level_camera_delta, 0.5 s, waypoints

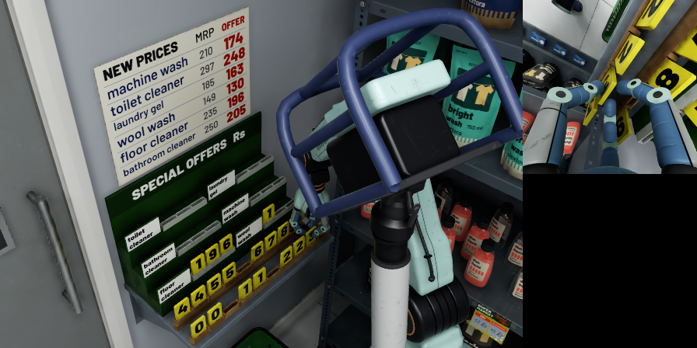R 130 1033 1042, 0 100 0, -72 0 70, 20, tips 0 -17 147, 15 9 146, -16 9 146. Base. Camera 1954, 0 63 78, 100 0 0

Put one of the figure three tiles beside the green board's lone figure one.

R500503500500500500486t500504499i493495500m507495500 B500500500
